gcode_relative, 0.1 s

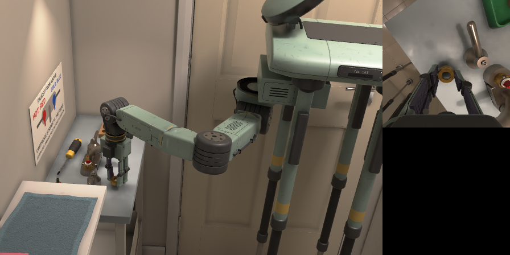R 649 142 34, 0 0 -100, 92 -39 0, 35. Camera 331 1394 954, 6 -87 -49, -99 -10 6

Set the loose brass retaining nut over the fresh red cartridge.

G91 G1 X6.2 Y-3.2 Z16.3 A0.0 B0.0 C3.5 S30.2
